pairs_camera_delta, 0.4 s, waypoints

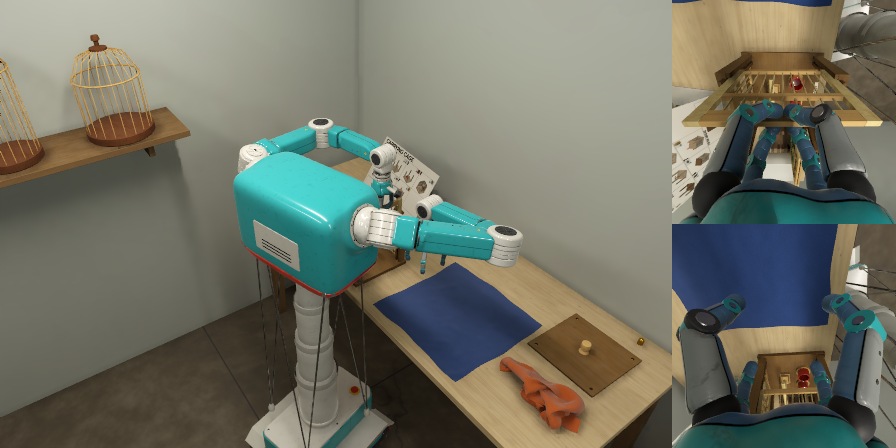R 302 121 1721, 3 81 59, -96 -14 25, 100, tips 0 -57 123, 56 0 123, 0 56 123, -56 0 123. L 161 -56 1842, 1 81 59, -19 58 -79, 7, tips 0 10 123, 10 0 122, 0 -11 123, -11 0 123. Base. Camera 1353, -2 -81 -59

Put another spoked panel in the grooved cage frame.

R: position x=+0 y=+0 z=+0 grip=+1 thumb thumb_x=+0 thumb_y=+0 thumb_z=+0 index index_x=+0 index_y=+0 index_z=+0 middle middle_x=+0 middle_y=+0 middle_z=+0 ring ring_x=+0 ring_y=+0 ring_z=+0 | L: position x=+0 y=+9 z=+7 grip=-7 thumb thumb_x=+0 thumb_y=-15 thumb_z=-10 index index_x=-21 index_y=+4 index_z=-14 middle middle_x=-1 middle_y=+19 middle_z=-12 ring ring_x=+22 ring_y=+4 ring_z=-14 | base forward=+0 left=+0 turn_left=+0.0
